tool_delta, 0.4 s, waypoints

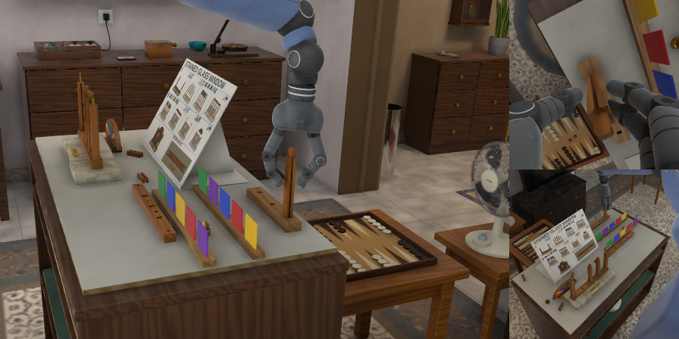R 100 480 1305, -6 100 -3, -99 -6 9, 28, tips 0 -26 177, 15 25 178, -15 24 178. Base. Camera 610, 1 34 94, 100 -4 0

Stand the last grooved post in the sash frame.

R500500503500500500494t500505500i500497500m500495500
